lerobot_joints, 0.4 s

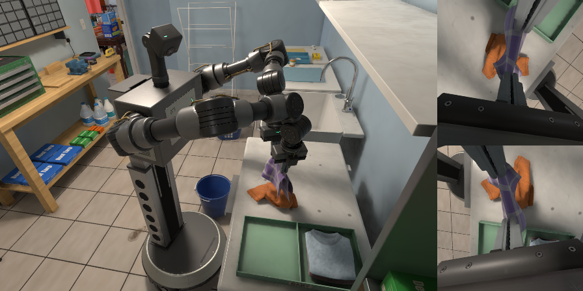R joints 115 3 -115 71 -68 41 37, 575 -32 1074, -12 17 -98, 82 57 0, 3. L joints 114 13 -102 101 -69 15 126, 523 42 1074, 11 -17 -98, -82 -57 0, 2. Torso joints 745. Base. Camera 696 -774 1713, -38 72 -58, 90 43 -4
{"right_j1.pos": 114.7, "right_j2.pos": 2.6, "right_j3.pos": -114.6, "right_j4.pos": 71.3, "right_j5.pos": -67.7, "right_j6.pos": 40.7, "right_j7.pos": 37.1, "right_grip.pos": 3, "left_j1.pos": 114.1, "left_j2.pos": 13.0, "left_j3.pos": -101.8, "left_j4.pos": 101.1, "left_j5.pos": -69.2, "left_j6.pos": 15.2, "left_j7.pos": 126.1, "left_grip.pos": 2, "t1.pos": 744.6, "forward.pos": 0.0, "left.pos": 0.0, "turn_left.pos": 0.0}

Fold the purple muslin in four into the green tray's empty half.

{"right_j1.pos": 114.8, "right_j2.pos": 2.5, "right_j3.pos": -114.5, "right_j4.pos": 71.3, "right_j5.pos": -67.7, "right_j6.pos": 40.6, "right_j7.pos": 37.2, "right_grip.pos": 4, "left_j1.pos": 114.0, "left_j2.pos": 13.5, "left_j3.pos": -101.6, "left_j4.pos": 101.6, "left_j5.pos": -69.0, "left_j6.pos": 14.9, "left_j7.pos": 126.2, "left_grip.pos": 0, "t1.pos": 744.7, "forward.pos": 0.0, "left.pos": 0.0, "turn_left.pos": -11.6}
